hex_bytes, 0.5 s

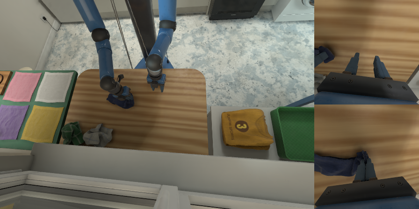R -278 837 336, 24 97 1, 97 -24 6, 6. L -87 768 359, -3 99 -13, 97 0 -24, 44. Base. Camera 1028, -11 94 32, 99 12 0

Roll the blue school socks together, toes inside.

7F98598117888247A9F82800800800800800800894800800800
